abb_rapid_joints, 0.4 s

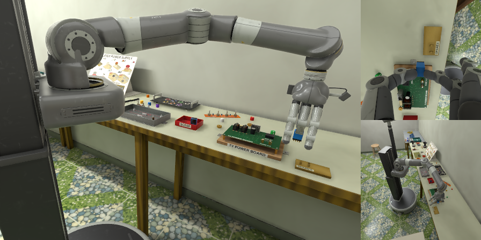R joints -5 77 -75 65 43 98 67, 689 -314 911, 1 0 -100, -90 -43 -1, 13, tips 0 -20 158, 30 102 173, 0 16 160, -30 98 175. Torso joints 766. Camera -12 -619 1171, 52 78 -36, 84 -54 5
MoveAbsJ [-5.0,77.3,-75.3,65.0,42.6,98.5,67.2], vmax, fine, tool0;
g_MoveTo 13.3;
Set_thumb [0.0,-20.4,158.1];
Set_index [30.3,101.7,173.4];
Set_middle [0.0,16.1,160.3];
Set_ring [-30.3,97.8,174.9];
Set_torso [766.1];

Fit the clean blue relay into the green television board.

MoveAbsJ [-15.2,75.5,-75.7,72.5,43.0,97.3,69.5], vmax, fine, tool0;
g_MoveTo 0.0;
Set_thumb [0.0,-16.1,155.8];
Set_index [30.3,96.5,175.9];
Set_middle [0.0,8.3,156.7];
Set_ring [-30.3,94.2,175.8];
